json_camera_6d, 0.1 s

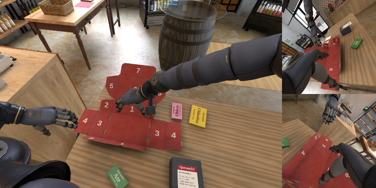R -41 79 606, -1 64 77, -98 -16 12, 96, tips 15 -13 123, 21 106 124, 4 107 125, -12 107 122, -29 105 102. L -320 142 555, 22 58 78, -95 31 4, 96, tips 15 12 123, 21 -105 125, 4 -106 125, -13 -107 122, -28 -104 102. Base. Head 20 50. Camera 1493, 0 -64 -77
{"right": {"position": [-0.041, 0.079, 0.606], "rotation": [-0.202, 0.752, -0.627, -0.979, -0.165, 0.118], "gripper": 0.096, "thumb": [0.015, -0.013, 0.123], "index": [0.021, 0.106, 0.124], "middle": [0.004, 0.107, 0.125], "ring": [-0.012, 0.107, 0.122], "little": [-0.029, 0.105, 0.102]}, "left": {"position": [-0.320, 0.142, 0.555], "rotation": [0.217, 0.754, -0.620, -0.951, 0.307, 0.040], "gripper": 0.096, "thumb": [0.015, 0.012, 0.123], "index": [0.021, -0.105, 0.125], "middle": [0.004, -0.106, 0.125], "ring": [-0.013, -0.107, 0.122], "little": [-0.028, -0.104, 0.102]}, "base": [0.000, 0.000, 0.000], "head": [0.349, 0.872]}

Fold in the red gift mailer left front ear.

{"right": {"position": [-0.040, 0.079, 0.607], "rotation": [-0.203, 0.753, -0.625, -0.979, -0.170, 0.114], "gripper": 0.096, "thumb": [0.016, -0.012, 0.124], "index": [0.021, 0.106, 0.124], "middle": [0.004, 0.107, 0.125], "ring": [-0.012, 0.107, 0.122], "little": [-0.029, 0.105, 0.102]}, "left": {"position": [-0.334, 0.151, 0.547], "rotation": [0.249, 0.745, -0.619, -0.940, 0.340, 0.031], "gripper": 0.096, "thumb": [0.015, 0.012, 0.123], "index": [0.021, -0.106, 0.124], "middle": [0.004, -0.106, 0.125], "ring": [-0.013, -0.107, 0.122], "little": [-0.028, -0.104, 0.102]}, "base": [0.000, 0.000, 0.000], "head": [0.349, 0.872]}
